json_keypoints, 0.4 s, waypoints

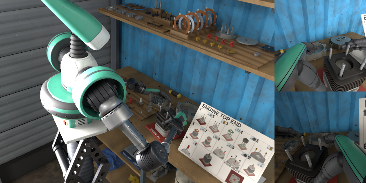R 506 -39 136, 8 76 -64, 97 8 22, 96, tips 15 -21 118, 21 115 119, 4 116 120, -12 116 116, -28 111 97. L 508 82 147, 20 -64 -74, -97 -3 -24, 96, tips 15 20 118, 21 -113 121, 4 -114 121, -12 -114 118, -27 -108 100. Base. Camera -287 -979 1038, 43 74 -52, 88 -48 5
{"right": {"points": [496.3, -130.5, 213.4, 449.3, -43.7, 123.9, 562.1, -34.2, 149.0], "thumb": [15.4, -20.7, 118.1], "index": [21.5, 115.3, 118.7], "middle": [3.7, 115.8, 120.1], "ring": [-12.2, 115.5, 116.5], "little": [-27.7, 111.4, 97.3]}, "left": {"points": [483.8, 159.0, 236.3, 451.4, 80.9, 133.3, 564.0, 83.9, 161.0], "thumb": [15.0, 20.4, 118.4], "index": [21.2, -113.2, 120.6], "middle": [3.6, -113.6, 121.1], "ring": [-12.3, -113.5, 117.9], "little": [-27.3, -107.7, 99.9]}, "base": [0.0, 0.0, 0.000]}

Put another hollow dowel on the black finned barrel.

{"right": {"points": [466.3, -143.3, 269.0, 424.6, -56.8, 176.7, 537.1, -52.2, 202.5], "thumb": [15.5, -20.9, 118.0], "index": [21.4, 115.4, 118.7], "middle": [3.8, 115.9, 119.6], "ring": [-12.1, 115.4, 116.9], "little": [-27.9, 113.3, 96.4]}, "left": {"points": [486.9, 195.4, 285.5, 451.1, 136.6, 171.4, 564.9, 153.9, 185.7], "thumb": [15.0, 12.5, 122.4], "index": [21.2, -106.2, 124.5], "middle": [3.6, -105.9, 125.7], "ring": [-12.3, -106.9, 121.2], "little": [-27.7, -104.4, 102.2]}, "base": [-0.1, 0.0, 0.000]}
